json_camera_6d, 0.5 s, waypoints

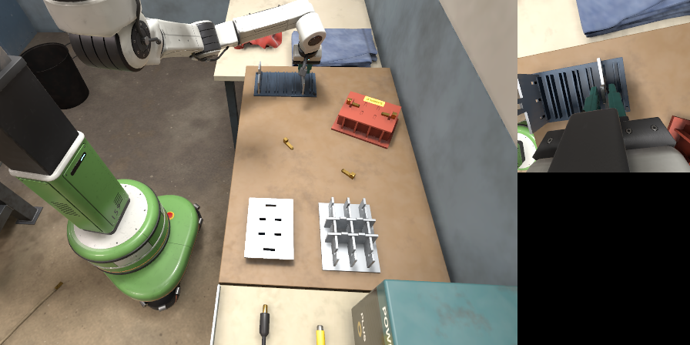R 172 -392 1159, 5 18 98, 100 3 -5, 20. Base. Camera 823, -3 -56 -83
{"arm": {"position": [0.172, -0.392, 1.159], "rotation": [0.038, -0.983, 0.180, 0.998, 0.028, -0.055], "gripper": 0.020}, "base": [0.000, 0.000, 0.000]}

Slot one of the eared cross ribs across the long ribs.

{"arm": {"position": [0.172, -0.392, 1.159], "rotation": [0.038, -0.983, 0.180, 0.998, 0.028, -0.055], "gripper": 0.000}, "base": [0.000, 0.000, 0.000]}
